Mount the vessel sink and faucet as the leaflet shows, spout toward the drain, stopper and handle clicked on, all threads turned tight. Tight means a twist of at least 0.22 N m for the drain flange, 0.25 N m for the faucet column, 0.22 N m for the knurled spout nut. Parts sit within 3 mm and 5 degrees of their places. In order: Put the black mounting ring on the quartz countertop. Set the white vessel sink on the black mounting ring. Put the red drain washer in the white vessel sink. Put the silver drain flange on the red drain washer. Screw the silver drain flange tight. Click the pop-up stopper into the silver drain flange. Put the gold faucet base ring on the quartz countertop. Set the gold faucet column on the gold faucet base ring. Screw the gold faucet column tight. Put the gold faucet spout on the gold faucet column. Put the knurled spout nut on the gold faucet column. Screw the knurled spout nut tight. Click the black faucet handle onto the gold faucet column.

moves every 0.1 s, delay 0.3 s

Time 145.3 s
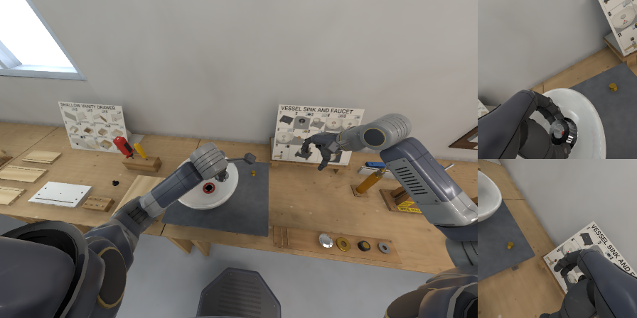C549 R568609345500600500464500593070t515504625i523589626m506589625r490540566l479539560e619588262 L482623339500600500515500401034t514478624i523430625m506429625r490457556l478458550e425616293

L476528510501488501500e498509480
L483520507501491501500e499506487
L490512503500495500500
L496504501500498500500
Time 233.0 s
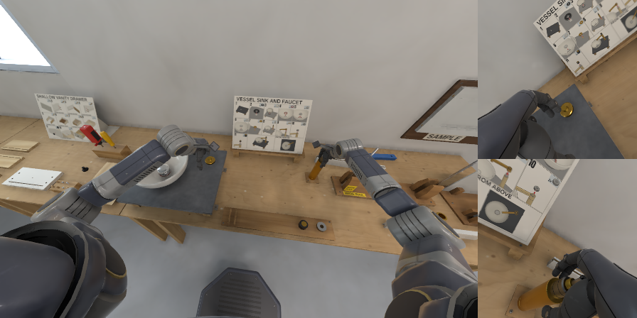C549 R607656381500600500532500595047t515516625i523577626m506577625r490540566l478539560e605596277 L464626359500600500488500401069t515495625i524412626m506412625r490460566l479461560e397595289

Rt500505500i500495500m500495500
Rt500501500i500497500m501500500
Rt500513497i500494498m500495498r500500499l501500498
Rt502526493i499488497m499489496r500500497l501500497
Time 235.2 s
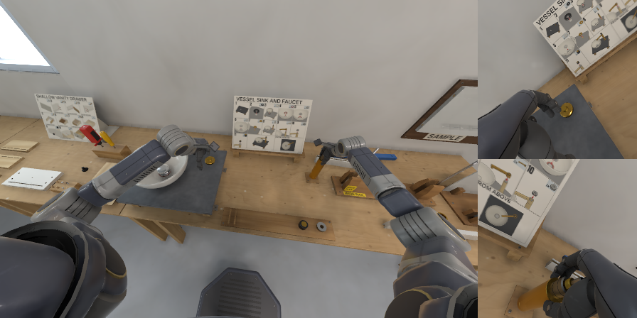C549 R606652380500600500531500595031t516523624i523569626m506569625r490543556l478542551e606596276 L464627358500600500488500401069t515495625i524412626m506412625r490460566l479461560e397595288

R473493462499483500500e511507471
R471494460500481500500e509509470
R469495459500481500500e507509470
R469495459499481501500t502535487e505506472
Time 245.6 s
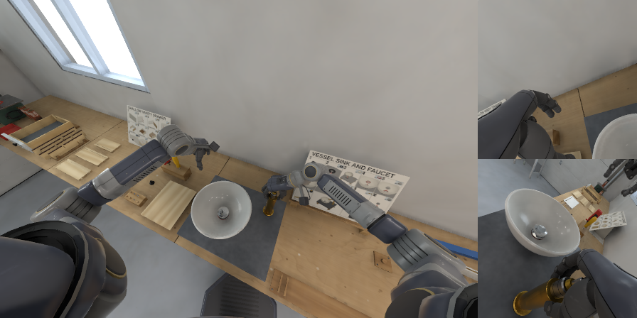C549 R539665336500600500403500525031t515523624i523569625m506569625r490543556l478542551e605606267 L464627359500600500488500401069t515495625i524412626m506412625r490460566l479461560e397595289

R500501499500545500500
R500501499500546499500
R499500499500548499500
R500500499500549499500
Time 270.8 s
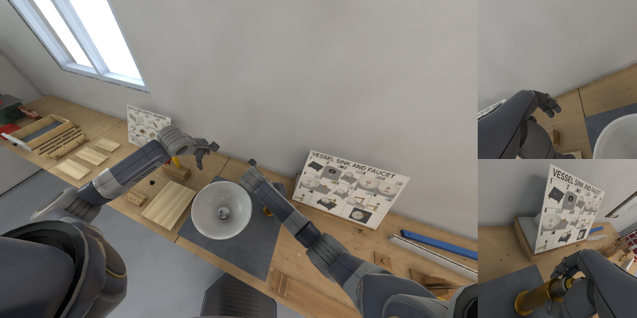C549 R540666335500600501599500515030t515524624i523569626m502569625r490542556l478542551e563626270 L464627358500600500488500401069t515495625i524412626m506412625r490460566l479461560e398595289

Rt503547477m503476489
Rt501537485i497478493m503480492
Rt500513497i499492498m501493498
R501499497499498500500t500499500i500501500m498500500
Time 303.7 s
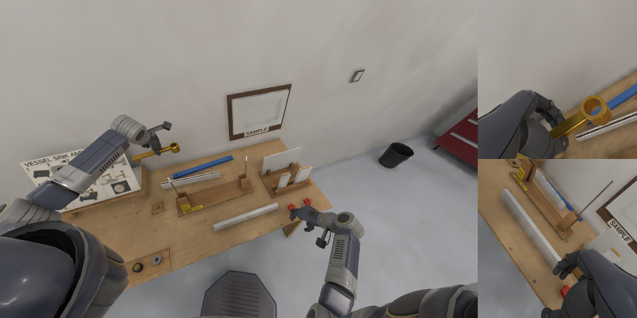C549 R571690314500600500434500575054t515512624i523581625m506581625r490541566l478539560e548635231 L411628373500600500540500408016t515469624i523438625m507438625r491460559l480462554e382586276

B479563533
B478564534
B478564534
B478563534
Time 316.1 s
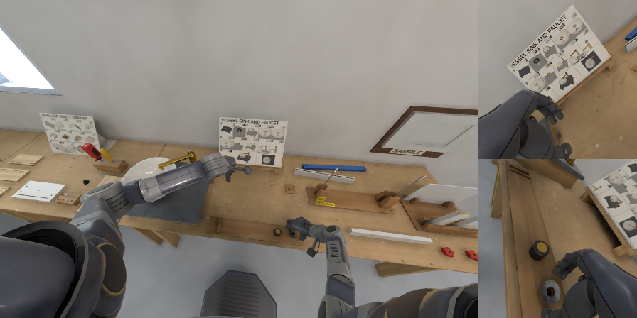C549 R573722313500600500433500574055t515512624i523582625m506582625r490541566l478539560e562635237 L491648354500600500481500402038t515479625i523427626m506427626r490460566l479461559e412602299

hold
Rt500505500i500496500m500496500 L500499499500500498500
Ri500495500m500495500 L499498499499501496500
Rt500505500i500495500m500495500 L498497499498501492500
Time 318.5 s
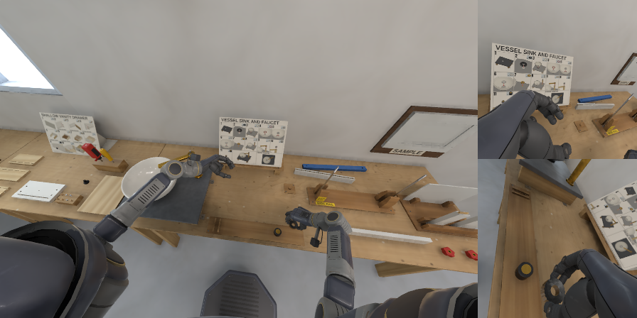C549 R568700319501600500424500565033t515522624i525570625m506570625r491541558l479540553e560635236 L491641354580558484481500402038t515479625i523427626m506427626r490460566l479461559e403615270

R484455516500489500500
R482455516500489501500
R483455516500489501500 L500499499
R483455516500489500500
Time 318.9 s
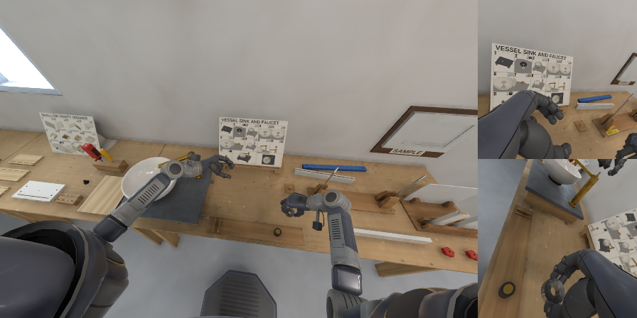C549 R561680326501600500414500552033t515522624i525570625m506570625r490542557l478542551e569633241 L491641354580558484481500402038t515479625i523427626m506427626r490460566l479461559e403615270

R483455517500489500500
R483455517500489501500
R483456516500489501500
R485460514500490500500
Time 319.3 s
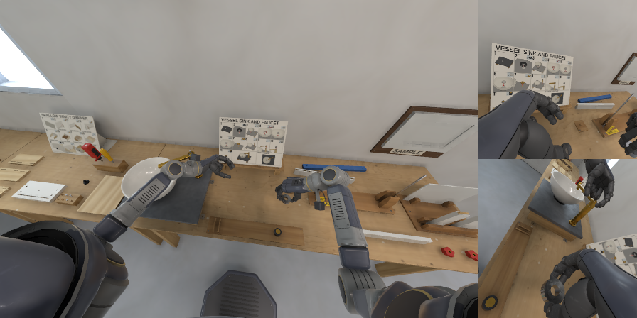C549 R553660334501600500407501536033t515522624i525570625m506570625r490542557l478542551e579629254 L491641354580558484481500402038t515479625i523427626m506427626r490460566l479461559e403615270

R487465511501492500500
R491475507500494501500
R495485504500496501500
R498493502
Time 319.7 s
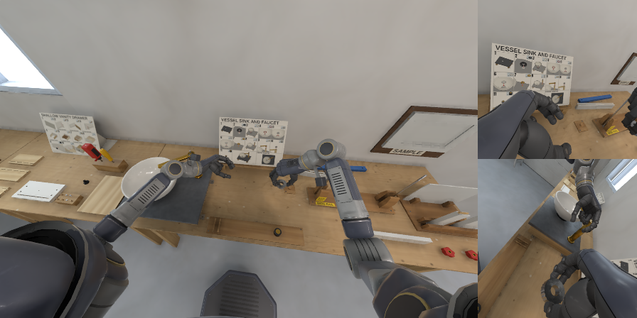C549 R545642341501600500402501520033t515522624i525570625m506570625r490542557l478542551e585619270 L491641354580558484481500402038t515479625i523427626m506427626r490460566l479461559e403615269

hold
hold
hold
hold
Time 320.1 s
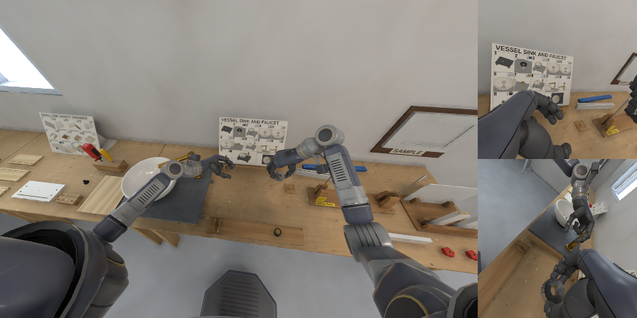C549 R542634344500600500401500514033t515522624i525570625m506570625r490542557l478542551e585615277 L491641354580558484481500402038t515479625i523427626m506427626r490460566l479461559e403615269

R501500499
hold
R501500498
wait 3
B502501503
B507503512
B515506525
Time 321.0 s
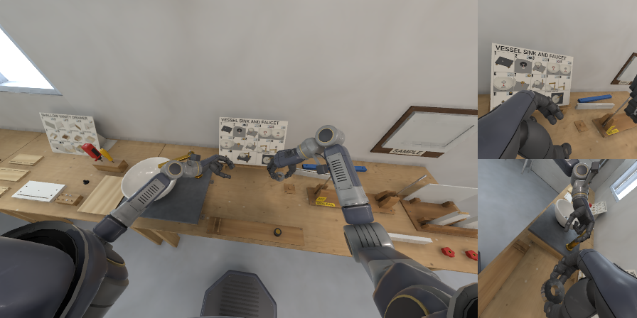C549 R543634344500600500401500514033t515522624i525570625m506570625r490542557l478542551e585615276 L491641354580558484481500402038t515479625i523427626m506427626r490460566l479461559e403615269

B522509538
B529513549
B534516559
B538518566
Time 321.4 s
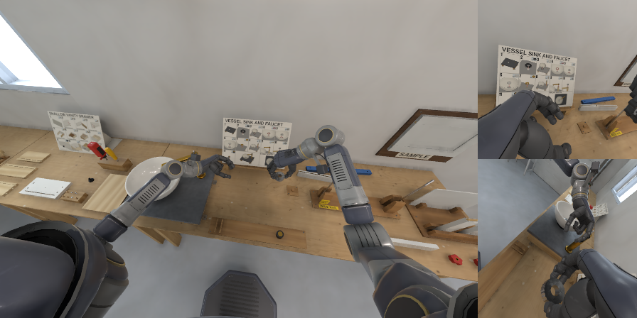C549 R542634345499600501401499514033t515522624i525570625m506570625r490542557l478542551e584615278 L491640355580558484480500402038t515479625i523427626m506427626r490460566l479461559e402615271

B540520571
B542521573
B542520573
R499499498 B540519571
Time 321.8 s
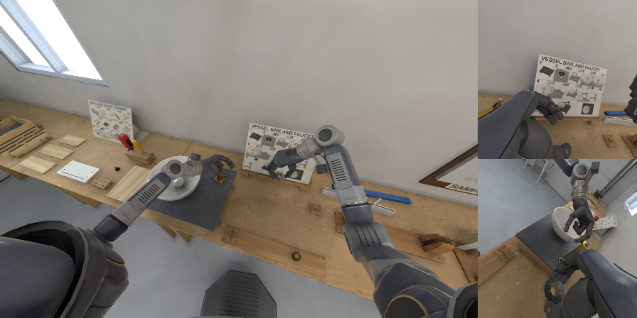C549 R542635344499600500401499514033t515522624i525570625m506570625r490542557l478542551e584615277 L491641354580558484481500402038t515479625i523427626m506427626r490460566l479461559e403615270

B537518566
B534516559
B529513549
Rt504527492i497486496r500501499 B522510538
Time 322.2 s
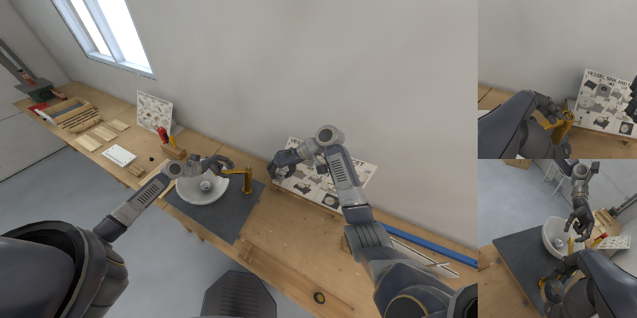C549 R543635344500600500401500514033t515522624i525570625m506570625r490542557l478542551e585615276 L491641354580558484481500402038t515479625i523427626m506427626r490460566l479461559e403615269

B515507526
B507503514
hold
hold
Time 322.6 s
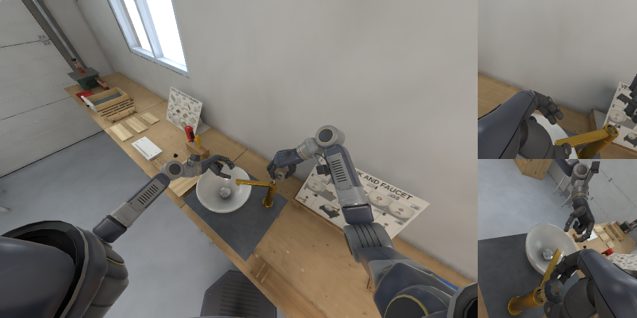C549 R543635343500600500401500514033t515522624i524570625m506570625r490542556l478542551e586615275 L491641353580558484480500402038t515479625i523427626m506427626r490460566l479461559e404615267

hold
hold
hold
Rt501527492m501488496
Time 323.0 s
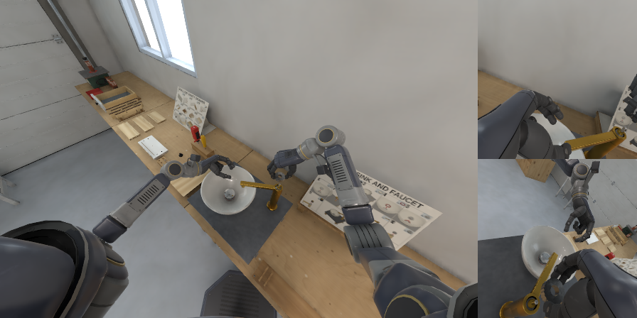C549 R543634343500600500401500514033t516521624i524570625m506570625r490543556l478542551e585615276 L491641353580558484480500402038t515479625i523427626m506427626r490460566l479461559e403615269

hold
hold
hold
L501500498
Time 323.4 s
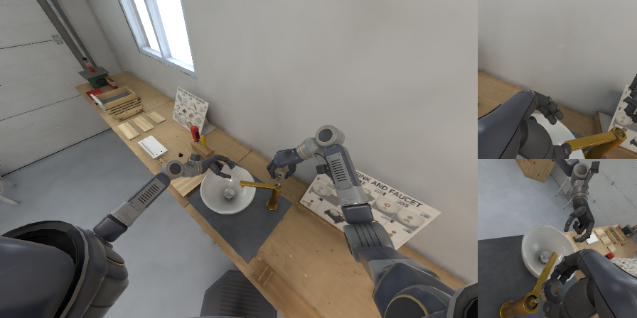C549 R543635344500600500401500514033t516521624i524570625m506570625r490543556l478542551e585615277 L491641354580558484480500402038t515479625i523427626m506427626r490460566l479461559e403615269

L502503499
L503507500
L504512499
L505514499500501500500
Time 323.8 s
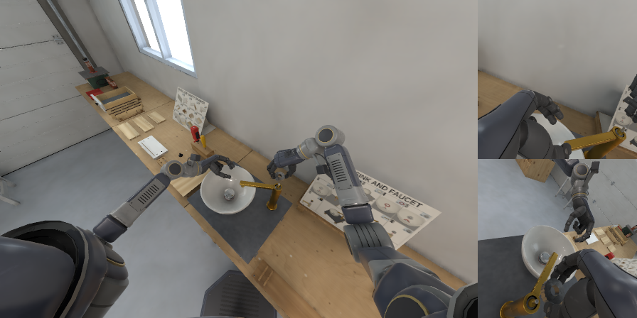C549 R543634344500600500401500514033t515521624i524570625m507570625r490543556l478542551e585615277 L491641354580558484481500402038t515479625i523427626m506427626r490460566l479461559e403615269

L505512498
L503508498
L502504498
hold
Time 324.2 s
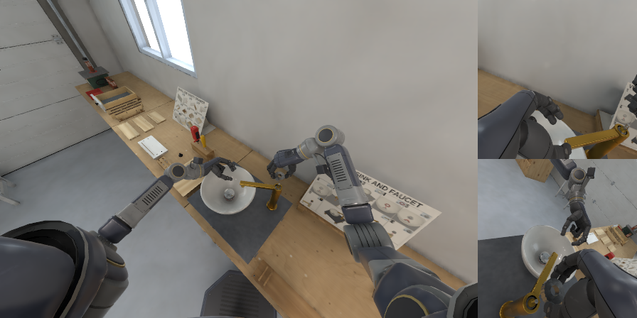C549 R543634344500600500401500514033t515521624i524570625m507570625r490543556l478542551e585615276 L493646354580558483480500402038t515479625i523427626m506427626r490460566l479461559e406617269

hold
hold
R502505498 L503502499t500504500i500497500m500497500
R503511498 L507506498
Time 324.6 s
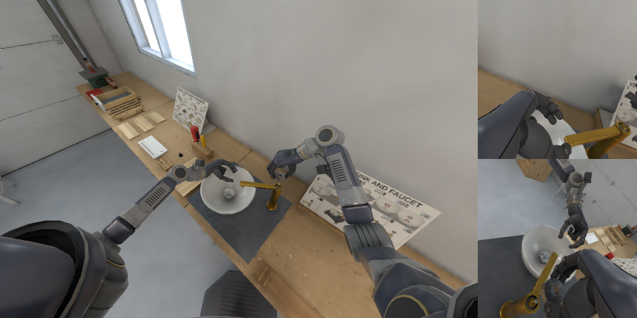C549 R543634344500600500401500514033t515521624i524570625m507570625r490543556l478542551e585615276 L494648354580558483479500402038t515479625i523427626m506427626r490460566l479461559e407618269

R505517498 L511510496
R506521497500501500500 L513513495
R504521497 L515514496e508504503
R502518498 L515513496e507503504
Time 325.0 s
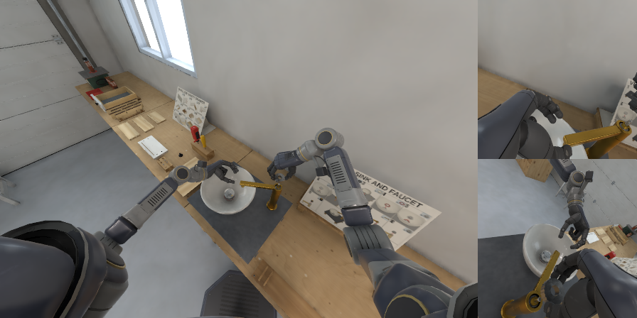C549 R544638344500600500401500514033t515521624i524570625m507570625r490543556l478542551e585616275 L496650354579558483479500402044t515482625i523424626m506424626r490460566l479461559e408618269

R500515499 L513511496e507504503
R500514499 L510510496e507504502
R500511499 L509507497e506502502
R500508499 L508505497e505502503
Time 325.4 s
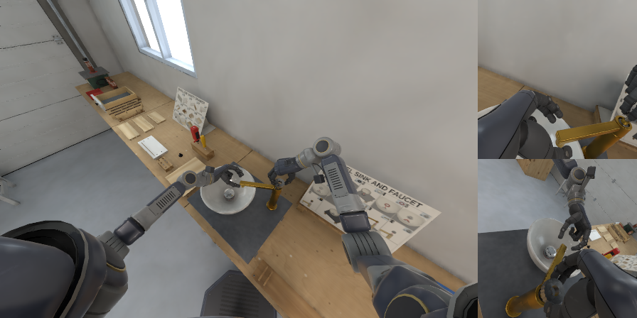C549 R545647343500600500401500515033t515521624i524570625m507570625r490543556l478542551e584619272 L502656352580558483479500402045t515483625i524424626m506424626r490460566l479461559e411621270

R500506499 L506504497e503502502
R500504498 L505503498
R500502499
hold
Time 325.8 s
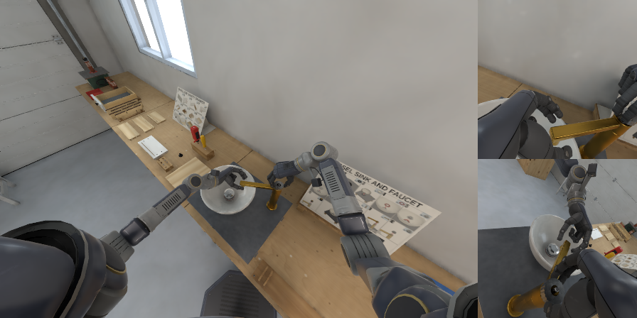C549 R545652343500600500401500515033t515521624i524570625m507570625r490543556l478542551e583620270 L506660351580558483479500402045t515483625i524424626m506424626r490460566l479461559e414622271

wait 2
Lt500494500i500505500m500505500
Lt500493500m500506500
Lt500493500i500505500m500506500
Lt500494500i500506500m500506500
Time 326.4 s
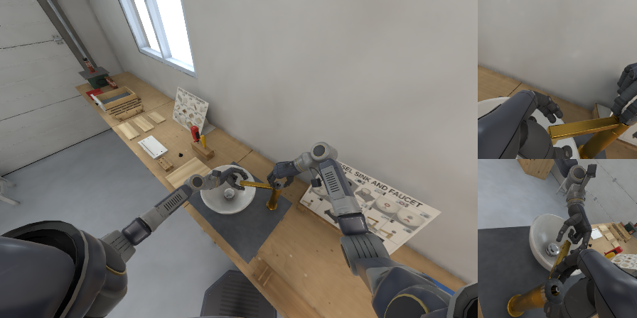C549 R545652344500600500401500515033t515521624i524570625m507570625r490543556l478542551e583620271 L507660352580558483479500402044t515483625i524424626m506424626r490460566l479461559e415622271

Lt500494500i500506500m500506500
Lt500494500i500506500m500506500
Lt500494500i500506500m500506500
Lt500495500i500506500m500506500
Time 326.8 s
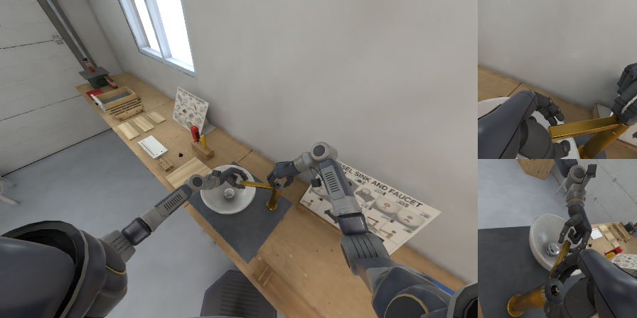C549 R545652344500600500401500515033t515521624i524570625m507570625r490543556l478542551e583620271 L507660352580558483479500402030t515475625i524430626m506431626r490460566l479461559e415622271

Rt503528492i498486497 Lt500499499m500501499
Lt501493498i500502499m500503498
Lt501487496i499504498m500504497r500500497l500499498
Lt501483495i499505497m500506497l501500497
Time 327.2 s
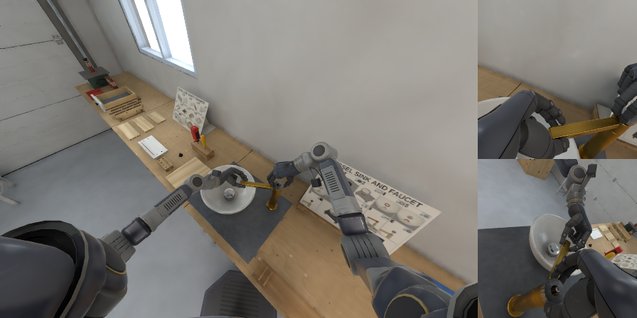C549 R545652344500600500401500515033t515521624i524570625m507570625r490543556l478542551e583620271 L507660352580558483480500402019t515471626i524437626m506437626r490460566l479461559e415622271

Lt501485496i499506498m500506498r500500497l501500497
L500498499r500500497l501500498
L500496499m500507498r500500497l500500498
L500495499i499507498r500500497l500500498
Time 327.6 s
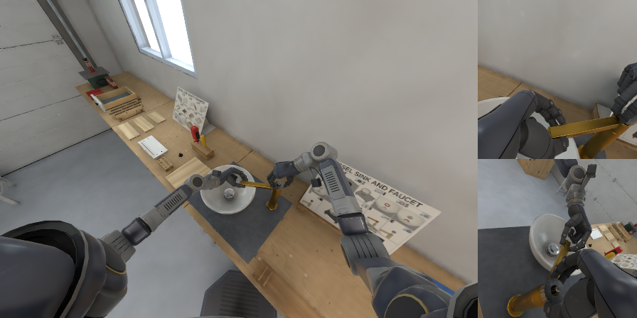C549 R545652344500600500401500515033t515521624i524570625m507570625r490543556l478542551e583620271 L507660351580558483479500402017t515469624i524437625m506437625r490460563l479461557e415622271

L500496499
L500497499r500499497l500499498
hold
hold
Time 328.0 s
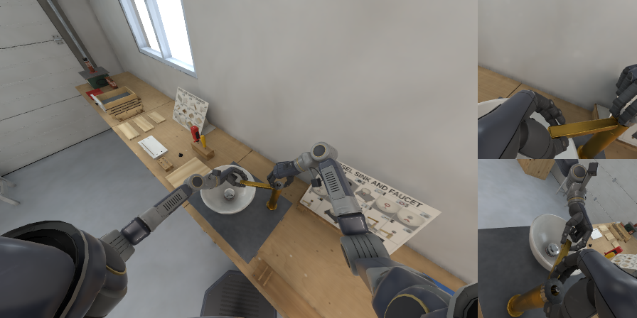C549 R545652344500600500401500515033t515521624i524570625m507570625r490543556l478542551e583620271 L507659351580558483479500402017t515469625i524437625m507437625r490460560l479461554e414622272

Lr499499498l500499498
R500502499499502500500t504533489i497483495m499485494
R500502499499510500500t506546479i497476492m499478490
R500502499500521500500t506547478i496475491m499477490 Lt502486496r500498499l500499499
R500502498500535499500t507549476i496474490m499476489
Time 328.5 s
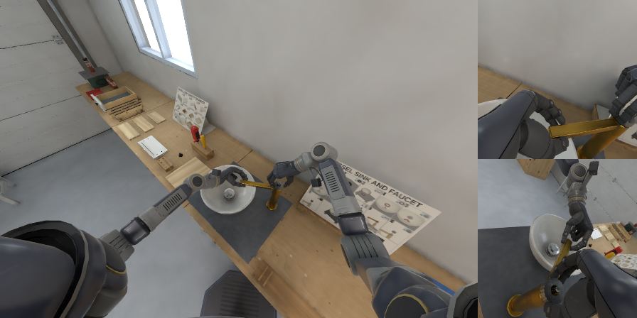C549 R545652344500600500401500515033t515521624i524570625m507570625r490543556l478542551e583620271 L507659351579558483480500402017t515469625i524437625m507437625r490459557l479460552e414622272

R499502498500545499500
R499502498500549500500
R499502498500550500500
R499502499499550500500
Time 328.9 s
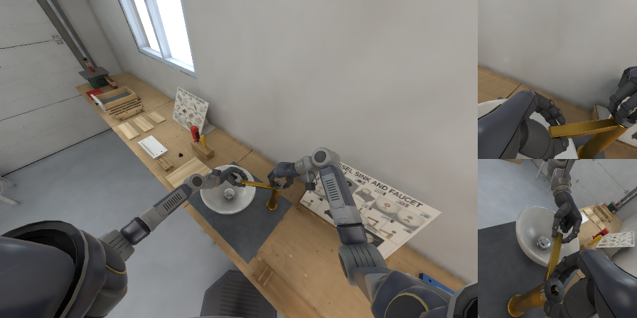C549 R545652344500600500410500544033t515522624i524569625m507570625r490543556l478542551e580625263 L507659351579558483480500402017t515469625i524437625m507437625r490457556l478458551e414622271

R499502498499550500500
R499502498500550499500
R499502498500550499500
R499502498500550500500
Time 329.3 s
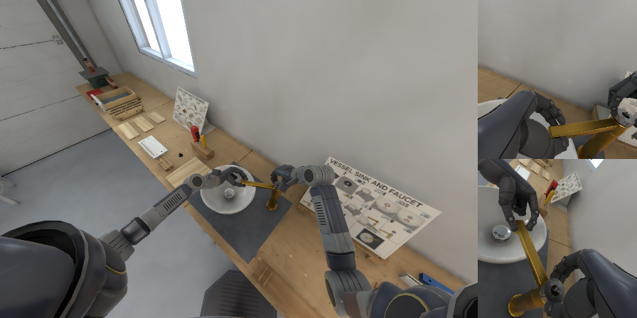C549 R545652344500600499464501593032t514522624i525569625m508570625r490543556l478542551e569632251 L507659351580558483479500402017t515469625i524437625m507437625r490457556l478458550e414622272

R499502499500550500500e498492530
R499502499500551499500
R499502499500549499500
R499501499500540500500
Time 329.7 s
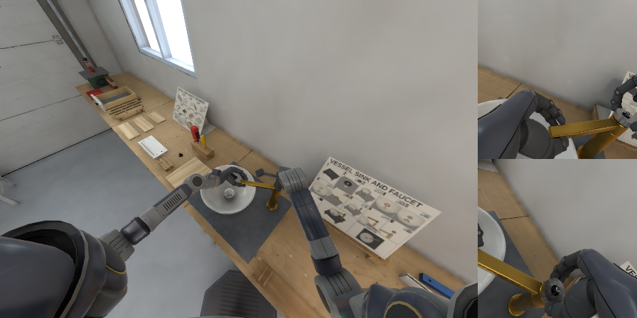C549 R545652344500600500537500593032t514522624i525569625m508570625r490543556l478542551e565632253 L507659351579558483479500402017t515469625i524437625m507437625r490457556l478458550e414622272

R499501499499529500500t510549475i496474491m497475489
R499501499499516500500
hold
hold
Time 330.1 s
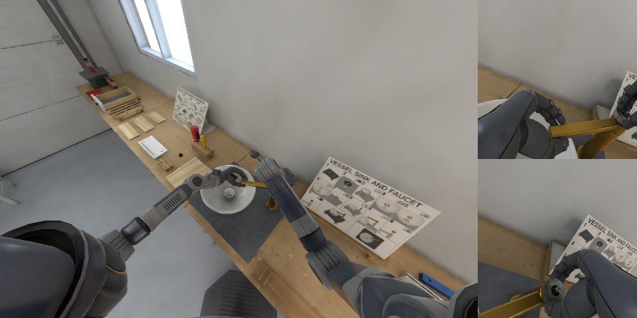C549 R545652344500600500588500548032t513522624i525569625m508570625r490543556l478542551e561628268 L507659351580558483479500402017t515469625i524437625m507437625r490457556l478458550e414622272

hold
R500501499500499500500t504527492i497486497m500487496
Rt499500500i500499500m500499500
R500500499500499500500t499499500i500501500m500501500
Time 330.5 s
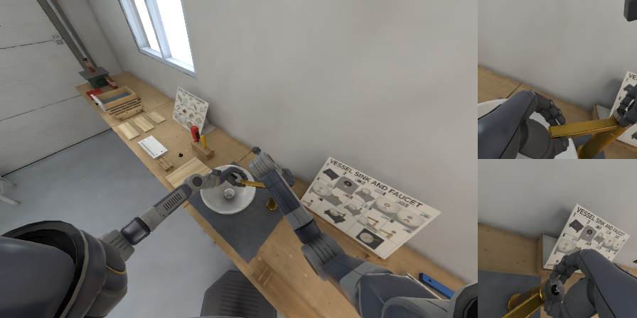C549 R545652344500600500594500535032t515523624i525570625m506570625r490543556l478542551e559626271 L507659351580558483479500402017t515469625i524437625m507437625r490457556l478458550e414622272

R500500498500497501500t500498500i500502500m500502500
R500500498501488501500t500498500i500503500m500503500
R500500498501477500500t500492499i500507499m500508499r500499502l500499501
R501500498500464500500t500489499i499511499m500513499r500497503l500499503
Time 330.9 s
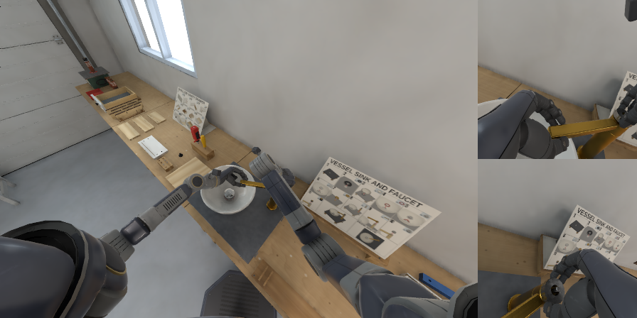C549 R545652344501600500593500536035t515521624i525571626m506571626r490543556l478542551e559626271 L507659351580558483479500402017t515469625i524437625m507437625r490457556l478458550e414622272

R501499498500453500500t500493500i499507500m500508500r500498506l500499503
R500499498500449500500t500498500m500501500r500499504l501499505e510510464 L501499498
R500499499500448500500
R501500499501448501500t500501500r500500502l500500503
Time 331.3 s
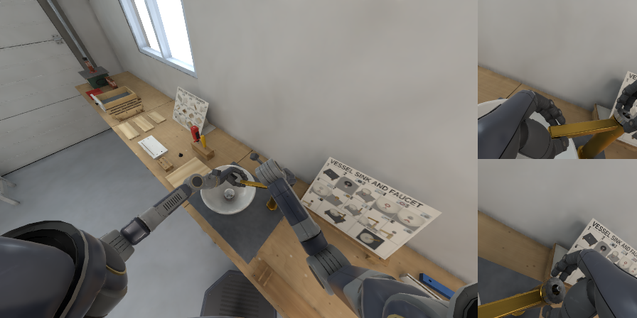C549 R545652343500600500575500566051t515514624i525579625m506580625r490541558l478541552e563630262 L507659351580558483479500402017t515469625i524437625m507437625r490457556l478458550e414622271

R501500499501448501500r500500502l500500502
R501499499501448500500t500501501r500500502
R501499500501448500500r500500502
R501500499500448500500r500500502l501500501e530486527
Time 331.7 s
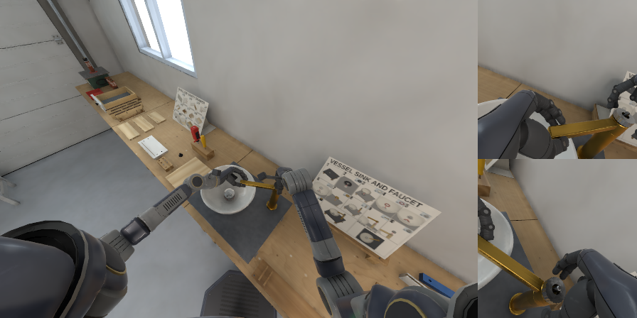C549 R545652343500600499516501599055t515511624i524582626m506582625r490540562l479540557e566633249 L507659351580558483480500402017t515469625i524437625m507437625r490457556l478458550e414622272

R501500499500448500500r500500502
R502499498499448500500l500499501
R500499498499447500500l500499501
R500499499500447501500
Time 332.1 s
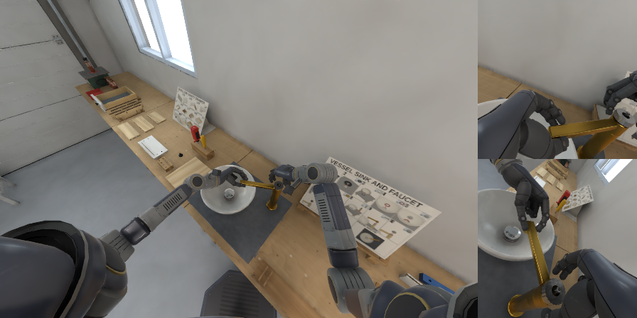C549 R545652343500600500434500575054t515512625i524582626m506581625r490540565l478540559e574630255 L507659351580558483480500402017t515469625i524437625m507437625r490457556l478458550e414622271

R500499499500448501500
R500498499500448500500
R500498499500448500500
R500499498500449500500
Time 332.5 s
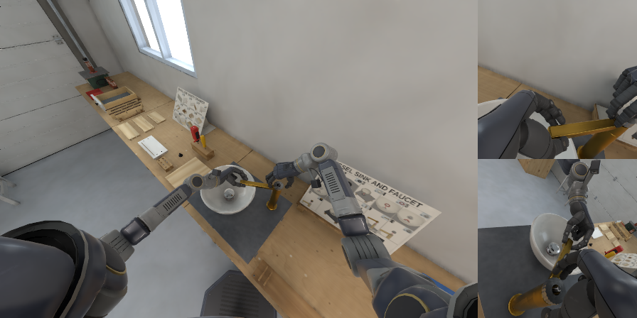C549 R545653343500600500400500505054t515512625i524582626m506581625r490540566l478539560e584619272 L507659351579558483480500402017t515469625i524437625m507437625r490457556l478458550e414622271

R500499498500451500500
R500499499500459500500
R501499499501471500500
R501499498501485500500
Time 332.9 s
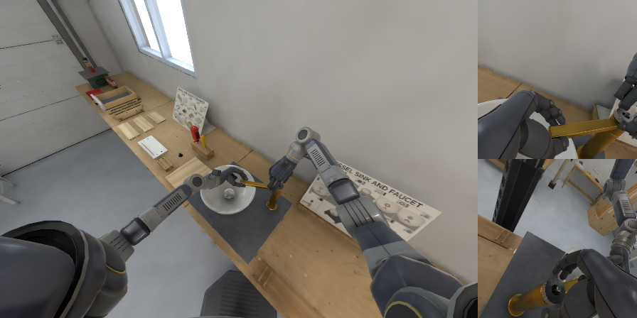C549 R545652343500600500426500433054t515512625i524582626m506581625r490540566l479539560e580604291 L507659351579558483480500402017t515469625i524437625m507437625r490457556l478458550e414622271

R501499498500495500500
hold
hold
hold
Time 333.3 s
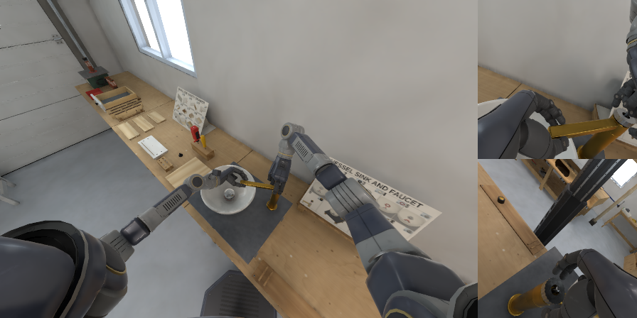C549 R545652343500600500463500407054t515512625i524582626m506581625r490540566l479539560e575597298 L507659351580558483479500402017t515469625i524437625m507437625r490457556l478458550e414622271

Rt500504500i500496500m501496501
R500500498500501500500t500505500i500495500
R500500498500502500500i500495500m500495500
R500500498500502500500t500504500i500494500m500494500
R500499498501502500500t500505500i500494500m500494500
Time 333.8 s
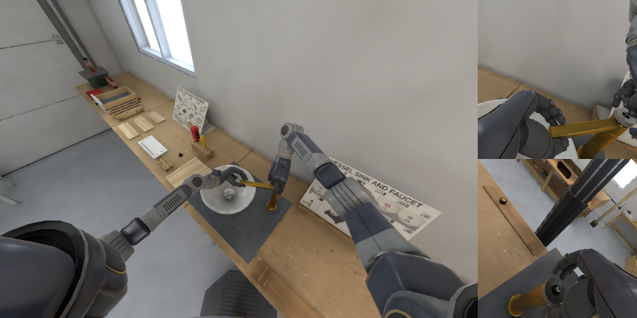C549 R545652343500600500464500407053t515513625i524581626m506580625r490540566l479539560e574597298 L507659351580558483479500402017t515469625i524437625m507437625r490457556l478458550e414622271

Ri500494500m500495500
R501499499500501500500t500505500i500494500m500494500
R500499499500502500500t500502499i500498499m500498499
R500499499500502500500t502520495i498490497m500490496r500500499l500500498
